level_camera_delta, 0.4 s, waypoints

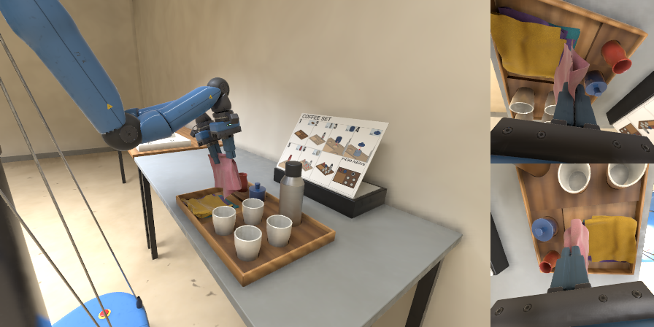R -48 215 795, 18 98 1, -77 15 -62, 2. L -99 256 862, 34 92 -17, 75 -16 64, 6. Base. Camera 1233, 1 30 96, 100 -2 0

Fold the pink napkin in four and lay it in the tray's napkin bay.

R481485516484485491499 L478497503485486491499 B500500500
